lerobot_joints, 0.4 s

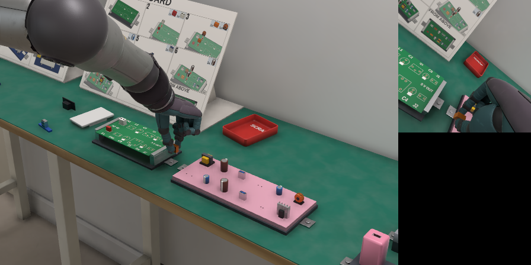R joints 31 89 57 108 -136 29 56, 478 211 74, 0 0 -100, 64 77 0, 0, tips 15 36 125, 16 57 126, 7 44 70, -10 40 63, -21 40 57. Torso joints 844. Camera 523 -934 726, 0 88 -48, 100 0 0
{"j1.pos": 30.7, "j2.pos": 88.8, "j3.pos": 56.7, "j4.pos": 107.6, "j5.pos": -136.1, "j6.pos": 29.4, "j7.pos": 56.4, "grip.pos": 0, "thumb_x.pos": 14.7, "thumb_y.pos": 35.8, "thumb_z.pos": 124.8, "index_x.pos": 15.9, "index_y.pos": 56.7, "index_z.pos": 126.0, "middle_x.pos": 6.6, "middle_y.pos": 43.5, "middle_z.pos": 70.5, "ring_x.pos": -10.3, "ring_y.pos": 40.5, "ring_z.pos": 62.7, "little_x.pos": -21.2, "little_y.pos": 40.0, "little_z.pos": 56.8, "t1.pos": 844.4}

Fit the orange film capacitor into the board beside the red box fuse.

{"j1.pos": 22.7, "j2.pos": 98.0, "j3.pos": 62.0, "j4.pos": 116.2, "j5.pos": -148.8, "j6.pos": 49.7, "j7.pos": 70.2, "grip.pos": 0, "thumb_x.pos": 14.9, "thumb_y.pos": 38.8, "thumb_z.pos": 124.7, "index_x.pos": 16.1, "index_y.pos": 54.1, "index_z.pos": 125.8, "middle_x.pos": 6.6, "middle_y.pos": 43.5, "middle_z.pos": 70.2, "ring_x.pos": -10.5, "ring_y.pos": 40.5, "ring_z.pos": 63.3, "little_x.pos": -20.7, "little_y.pos": 40.1, "little_z.pos": 56.6, "t1.pos": 839.5}
